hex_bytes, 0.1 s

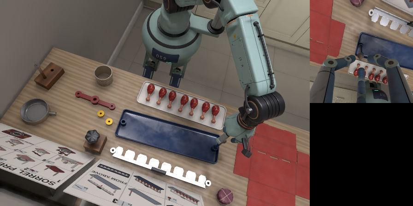R 327 743 252, 0 100 0, -88 0 48, 33, tips 0 -25 146, 22 13 146, -21 12 147. Base. Camera 910, 8 89 45, 100 -9 0

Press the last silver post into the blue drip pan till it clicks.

8138DA7C980783B782C3A800800800800800800800800800800800800
